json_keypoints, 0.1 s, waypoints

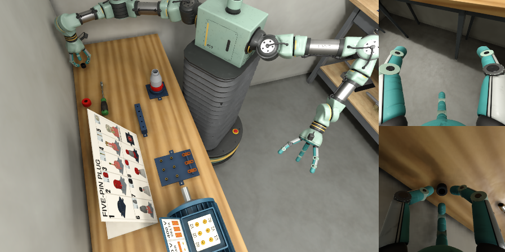R 462 -648 41, 0 0 -100, 35 94 0, 40, tips 0 -28 147, 24 14 147, -25 14 146. L 296 574 69, 76 3 -65, 24 -94 24, 142, tips 0 82 147, 71 -41 147, -71 -41 147. Base. Camera 965 411 992, -47 -28 -84, -59 80 6
{"right": {"points": [462.3, -647.9, 161.2, 451.9, -675.9, 41.2, 473.0, -620.2, 41.2], "thumb": [0.0, -27.6, 146.6], "index": [23.9, 13.8, 146.8], "middle": [-24.5, 13.8, 146.5]}, "left": {"points": [204.4, 570.5, 146.1, 315.6, 497.9, 88.3, 276.4, 650.2, 49.0], "thumb": [0.0, 82.0, 146.6], "index": [71.1, -41.1, 146.5], "middle": [-71.1, -41.1, 146.5]}, "base": [0.0, 0.0, 0.000]}

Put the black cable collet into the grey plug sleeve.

{"right": {"points": [460.1, -647.7, 150.8, 451.1, -673.3, 30.8, 470.2, -622.4, 30.8], "thumb": [0.0, -24.9, 146.6], "index": [20.9, 11.7, 146.8], "middle": [-22.9, 13.1, 146.5]}, "left": {"points": [204.1, 570.6, 146.1, 315.3, 498.0, 88.4, 276.2, 650.3, 49.1]}, "base": [0.2, 0.4, 0.000]}
